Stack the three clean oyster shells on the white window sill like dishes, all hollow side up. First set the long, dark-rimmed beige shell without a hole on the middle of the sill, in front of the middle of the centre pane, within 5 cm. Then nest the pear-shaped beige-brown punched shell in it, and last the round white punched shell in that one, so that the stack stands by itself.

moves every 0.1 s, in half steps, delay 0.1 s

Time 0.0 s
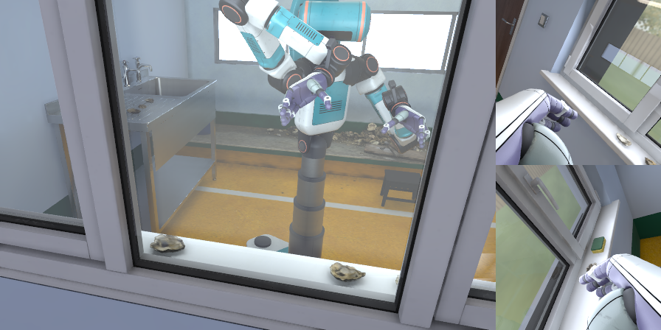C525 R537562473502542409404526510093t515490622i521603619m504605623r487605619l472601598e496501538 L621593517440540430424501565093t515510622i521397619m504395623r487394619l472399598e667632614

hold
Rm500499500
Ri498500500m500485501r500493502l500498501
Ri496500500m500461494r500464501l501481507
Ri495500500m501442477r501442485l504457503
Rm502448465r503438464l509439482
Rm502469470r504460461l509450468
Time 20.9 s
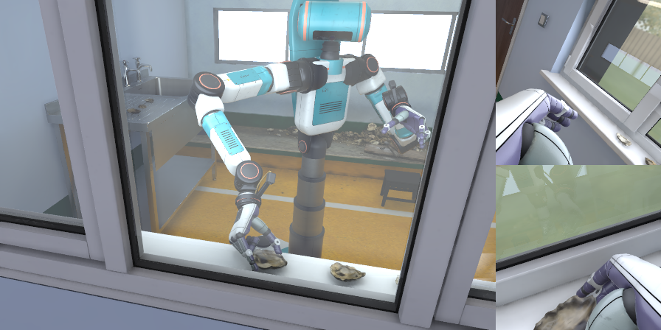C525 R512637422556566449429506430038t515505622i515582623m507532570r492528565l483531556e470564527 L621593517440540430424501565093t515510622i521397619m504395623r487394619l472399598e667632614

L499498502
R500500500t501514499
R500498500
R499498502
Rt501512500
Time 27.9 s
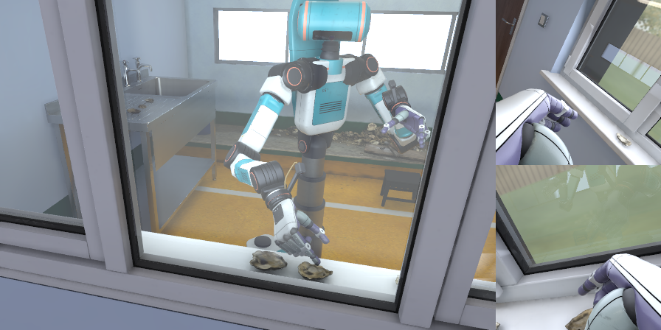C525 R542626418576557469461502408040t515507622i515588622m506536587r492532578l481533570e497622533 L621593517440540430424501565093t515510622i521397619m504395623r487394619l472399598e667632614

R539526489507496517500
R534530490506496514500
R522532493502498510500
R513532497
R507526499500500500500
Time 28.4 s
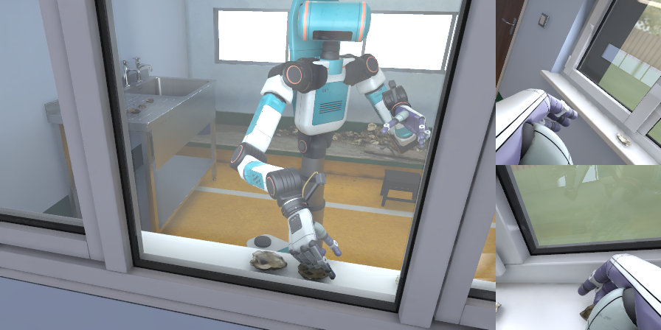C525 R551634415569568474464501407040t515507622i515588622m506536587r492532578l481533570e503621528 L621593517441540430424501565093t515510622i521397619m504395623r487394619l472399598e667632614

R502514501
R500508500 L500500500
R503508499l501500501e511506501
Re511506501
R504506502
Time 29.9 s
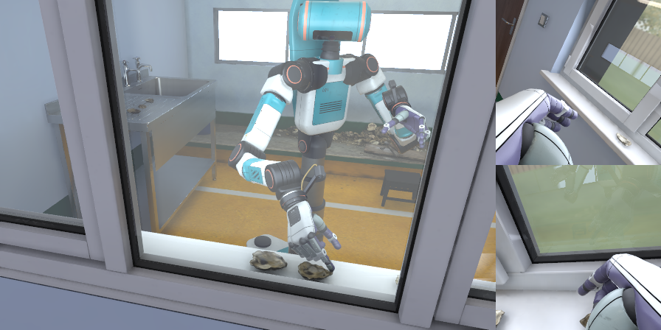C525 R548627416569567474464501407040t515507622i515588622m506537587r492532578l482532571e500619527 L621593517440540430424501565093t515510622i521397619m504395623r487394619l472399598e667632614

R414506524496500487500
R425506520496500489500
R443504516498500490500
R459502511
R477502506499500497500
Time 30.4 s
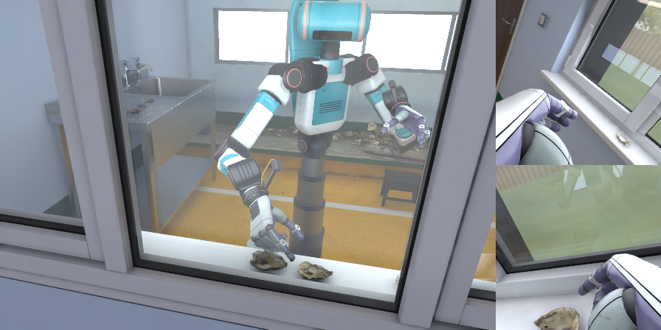C525 R528626422576558472464502407040t515507622i515588622m506536587r492532578l482532571e488619537 L621593517440540430424501565093t515510622i521397619m504395623r487394619l472399598e667632614

hold
hold
R502500501
hold
R508502497503500508500e507500490
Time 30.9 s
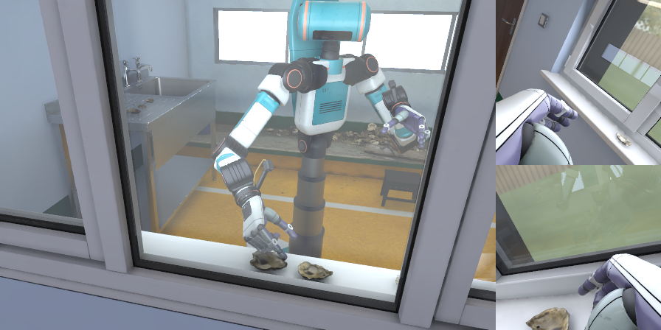C525 R525627422577557472464502407040t515507622i515588622m506536587r492532578l482532571e487619539 L621593517440540430424501565093t515510622i521397619m504395623r487394619l472399598e667632614

R519506489506500519500
R529506483509500527500
R532508480511500532500 L499498502
R532510480511500532500
R531512480511500530500
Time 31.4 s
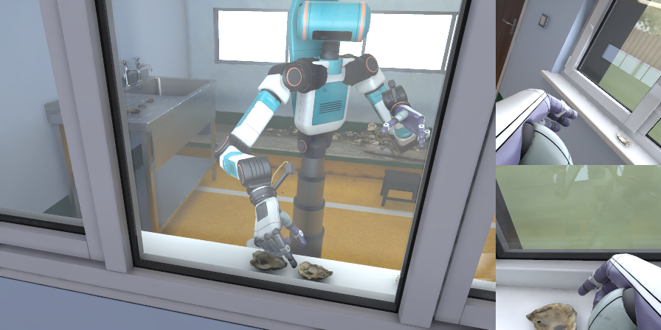C525 R531630419563575477464502407040t515507622i515588622m506536587r492532578l482532571e490615532 L621593518441540430424501565093t515510622i521397619m504395623r487394619l472399598e667632614

R523520485509500522500 L500500500
R516530490503500513500
R511534496
R508526497
R507514499500500500500
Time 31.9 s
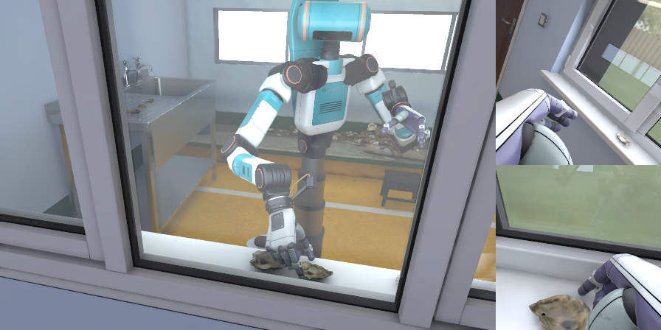C525 R535637415551584481463501407040t515507622i515588622m506536587r492532578l482532571e495613525 L621593517440540430424501565093t515510622i521397619m504395623r487394619l472399598e667632614

hold
hold
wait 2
R497498501500498500500t500501500i500491501
R496498500t500504500i500488501
Rt500508500i500490501
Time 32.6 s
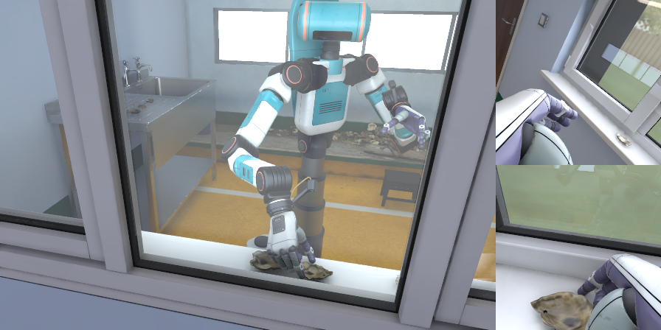C525 R536638415551584482464501407037t515508622i515584623m506536587r492532578l482532571e495613525 L621593517440540430424501565093t515510622i521397619m504395623r487394619l472399598e667632614

R498498499t500510500i500494500
Ri500495500
Rt500497500i500501500m500500499l500500499
Rt501500499i500496500m500499497r500499497l501500497
Rt501514497i501485498m500498496r500499496l502499496
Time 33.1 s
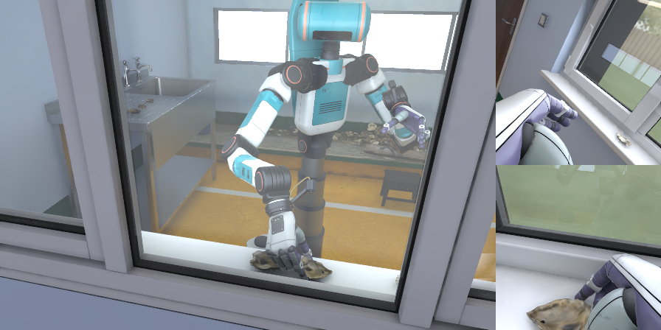C525 R535638415551584482464501407027t515514623i515576623m506536587r492532578l482532570e495613525 L621593517440540430424501565093t515510622i521397619m504395623r487394619l472399598e667632614

Rt501517497m500498496r500499496l502499496
Rt500499500i499500500m500501502r500500502l500501503
Rt500495502i499508501
Rt499497502
hold
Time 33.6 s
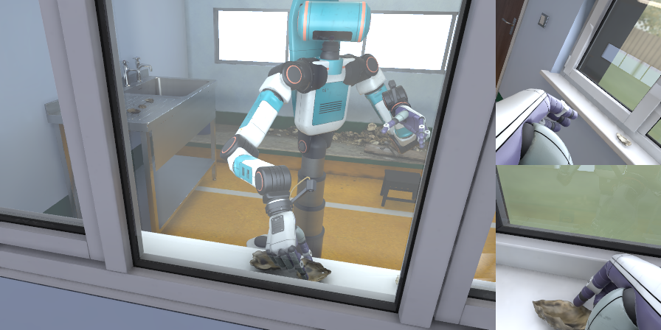C525 R535638415551584482464501407019t515519622i515571623m506536586r492531578l482532570e495613525 L621593517440540430424501565093t515510622i521397619m504395623r487394619l472399598e667632614

hold
hold
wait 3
Rt500497500i500503500
Rt500493500i500507500
Rt500490500i500510500
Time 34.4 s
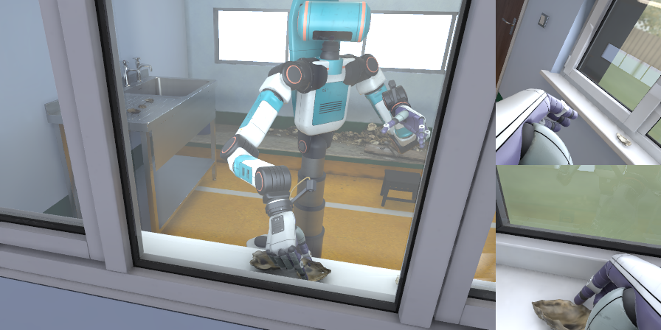C525 R535638415551584482464501407017t515522622i515573623m506536587r492531579l482532571e495613525 L621593517440540430424501565093t515510622i521397619m504395623r487394619l472399598e667632614

Rt500489499i500511499
Rt500490499i500510499
Ri500506499
hold
hold
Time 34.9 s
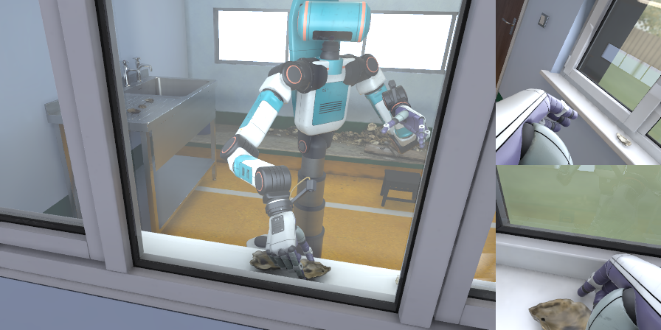C525 R535638415551584482464501407038t515508622i515587623m506536587r492531579l482532571e495613525 L621593517440540430424501565093t515510622i521397619m504395623r487394619l472399598e667632614

hold
R499498506500496500500
R499496511500494500500
R499496511500494500500
R498498508
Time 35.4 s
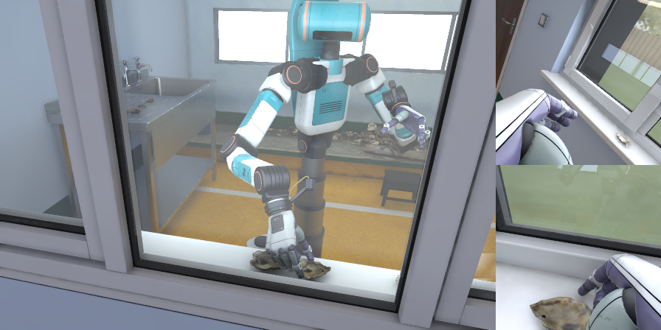C525 R535638416552584483466501406040t515507621i515588622m506536587r492531579l482532571e494613526 L621593517440540430424501565093t515510622i521397619m504395623r487394619l472399598e667632614

R499498506500498500500
hold
R500498500
hold
hold
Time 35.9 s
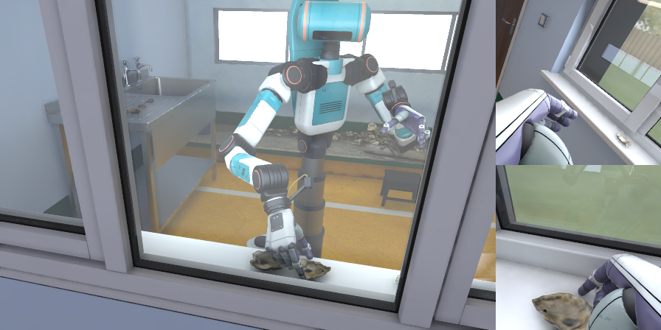C525 R535638418552584484468501405040t515507621i515588622m506536587r492531579l482532571e493613526 L621593517440540430424501565093t515510622i521397619m504395623r487394619l472399598e667632614

R498498499506498501500
R499498497513496502500
R499496497514494503500
R499498497517494502500
R497498496515494501500
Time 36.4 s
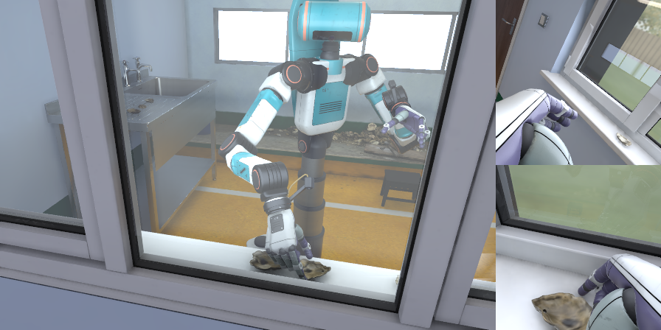C525 R535638417551585492471508405040t515507621i515588622m506536587r492531579l482532571e494610523 L621593517440540430424501565093t515510622i521397619m504395623r487394619l472399598e667632614

R499498497511496501500
R498498499508498502500
R500498500506498501500
R500498500
hold
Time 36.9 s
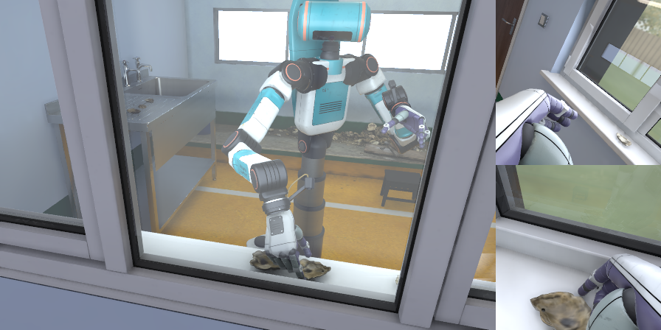C525 R535637417551586502474518405040t515507621i515588622m506536587r492531579l482532571e497606519 L621593517440540430424501565093t515510622i521397619m504395623r487394619l472399598e667632614

hold
Ri500491501
Rt500503501i500488501
Rt500507501
Rt500510500
Ri500497500
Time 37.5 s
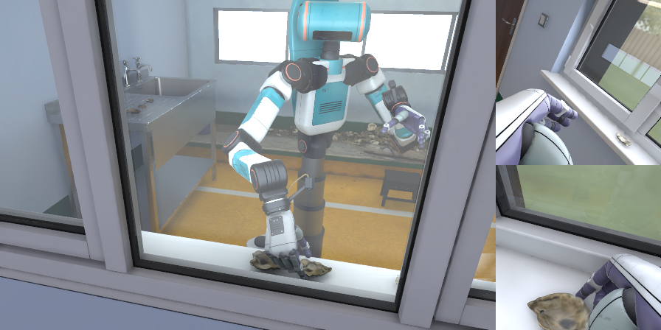C525 R535637417551586503474518405032t515510622i515578623m506536587r492531579l482532571e497606518 L621593517440540430424501565093t515510622i521397619m504395623r487394619l472399598e667632614

Rt500507500i500496500
Rt500506500
Rt501499500i500494500r500500499l501500500
Rt501503499i501489499m500499497r500499497l501499498
Rt501508498i501485498m500498496r500499496l501499496
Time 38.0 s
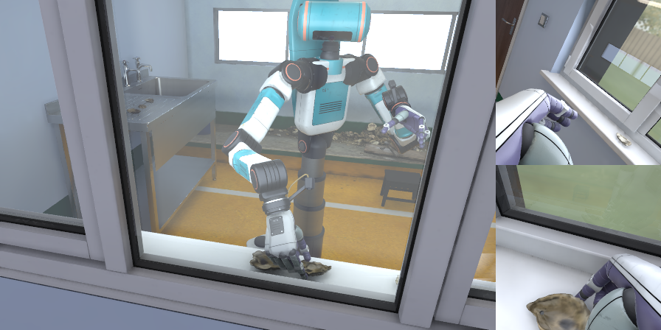C525 R535637417551586503474518405021t515519622i515573623m506536587r492531579l482532571e497606519 L621593517440540430424501565093t515510622i521397619m504395623r487394619l472399598e667632614

Rt501511498i501487498m500498496r500499496l502499496
Rt501510498i501493499m500498496r500499496l502499496
Rt501508498i500496499m500498496r500499496l502500496
Rt501507499i500498500m500499496r500499496l501499496
Rt501505499i500499500m500499496r500499496l500500498
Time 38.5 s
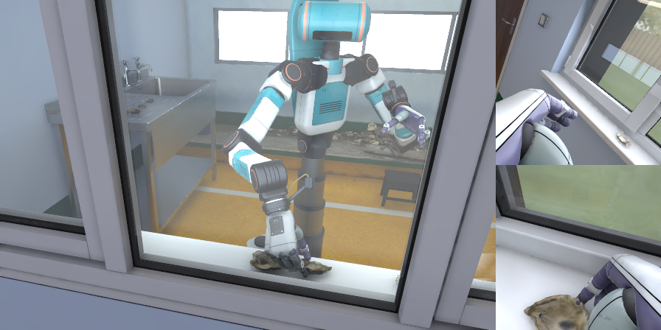C525 R535637417551586503474518405018t515517622i516565623m506533581r492530574l484531565e497606519 L621593517440540430424501565093t515510622i521397619m504395623r487394619l472399598e667632614

Rt501503500i500499500m500500498
Rt500501500i500498500m500500501r500500501l500501501
Rt500499500i500499500
Rm500500502
Rt500499500i500501500
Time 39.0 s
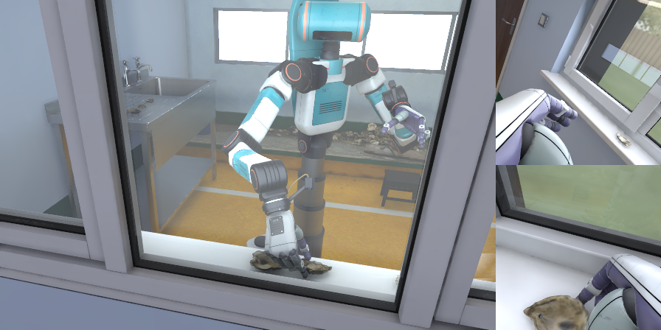C525 R535637417551586503474518405019t515516622i515567623m506533579r492529572l483531563e497606519 L621593517440540430424501565093t515510622i521397619m504395623r487394619l472399598e667632614

hold
Rt500497500i500503500
Rt500494500i500510500m500501502r500501502l500500502
Rt500492500i500515500m500501503r500501503l500500504
Rt500491500i500517500m500503505l500500505
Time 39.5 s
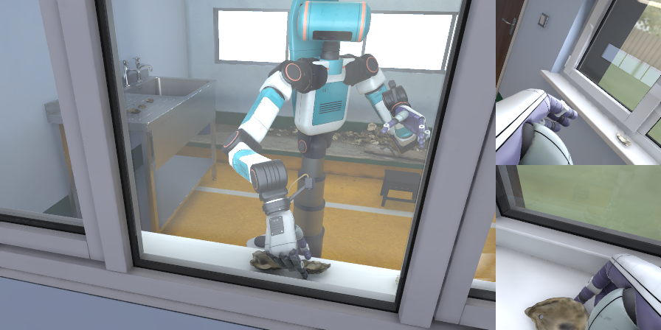C525 R535637417551586503474518405024t515513622i515570623m506533580r492529573l483531564e497606519 L621593517440540430424501565093t515510622i521397619m504395623r487394619l472399598e667632614

Rt500493500i500513499m500501503r499501503l499500504
Rt500497499m500501503
Rt501500500m500501502l500501502
Rt501502500l500501502
Rt500502500
Rl500501502
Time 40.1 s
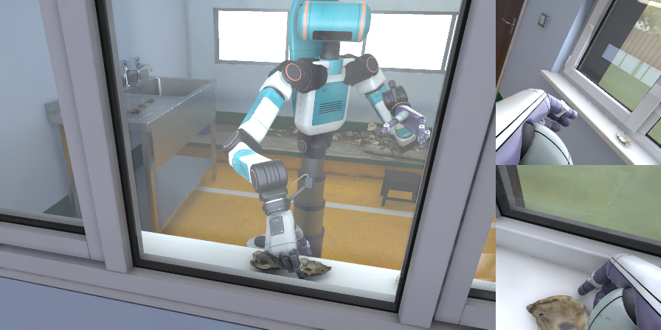C525 R535637417551586503474518405042t515505622i515589622m506536586r491531578l482532569e497606519 L621593517440540430424501565093t515510622i521397619m504395623r487394619l472399598e667632614

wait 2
R501500503494502499500
R501500507487504498500
R500500509485504499500
R500500509483504498500
R503500508486504497500
